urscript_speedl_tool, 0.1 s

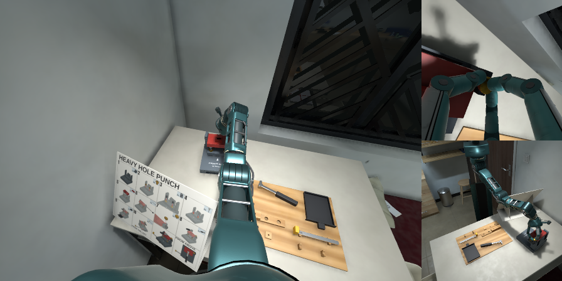R 114 588 632, 34 83 43, 94 -28 -21, 12, tips 0 -18 152, 2 1 145, -19 11 152. Base. Head 34 46. Camera 742, 0 71 70, 100 0 0

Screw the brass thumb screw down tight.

speedl(in_tool([-0.009, 0.008, -0.004, -0.62, -0.36, 1.06]), a=5)
rq_move(255)
set_thumb([0.000, 0.011, -0.011])
set_index([0.000, 0.000, 0.000])
set_middle([0.010, -0.010, -0.010])
set_base([0.000, 0.000, 0.00])
set_head([0.00, 0.00])
